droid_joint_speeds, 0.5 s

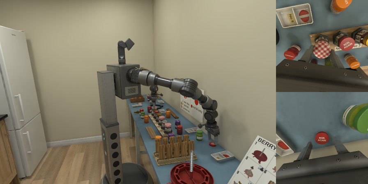R joints 76 61 -118 67 -43 5 119, 487 -615 38, 12 -4 -99, 30 95 0, 68. L joints 84 16 -110 105 -70 -11 -42, 448 116 114, 0 0 -100, -64 -77 0, 54. Torso joints 824. Base. Camera -492 -1348 692, 44 87 -22, 89 -46 -5

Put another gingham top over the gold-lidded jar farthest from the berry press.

[-0.05, -0.02, 0.01, -0.04, 0.04, 0.01, -0.01, 0.38, -0.03, -0.01, -0.02, -0.02, 0.02, -0.03, -0.02, 0.56, -0.014, 0.000, 0.000, 0.000]
